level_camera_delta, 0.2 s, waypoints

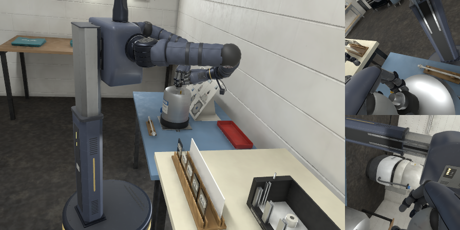R 126 458 1422, -46 50 73, -85 0 -53, 15, tips 15 25 124, 16 68 125, 6 43 75, -10 40 66, -21 39 59. L 91 510 1574, 0 100 0, 38 0 93, 34, tips 15 -23 124, 24 -71 125, 6 -72 125, -10 -40 60, -21 -39 55. Base. Camera 1502, 4 42 91, 99 -10 0

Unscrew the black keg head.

R500500500500500500501t500499500i500500500m500500500r500500500l500500500 L500499500500449500485t502479494i498511498m500511497r500500498l500500498 B500500500
